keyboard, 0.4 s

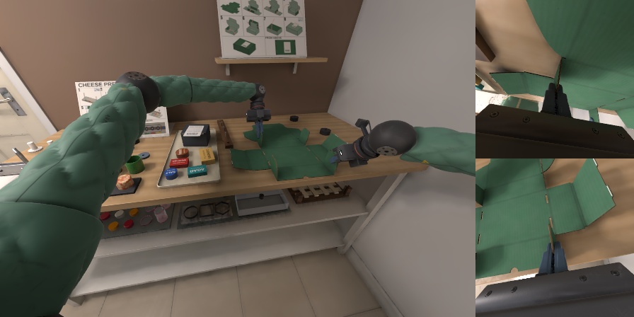R 362 345 487, -9 77 63, 99 0 14, 2. L 106 344 693, 8 82 -57, 99 0 14, 2. Base. Camera 1238, 0 57 82, 100 0 0

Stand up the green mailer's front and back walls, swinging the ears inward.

R> a3 r10 w19 k11 l2 L> d1 r7 s11 i11 j1 z2
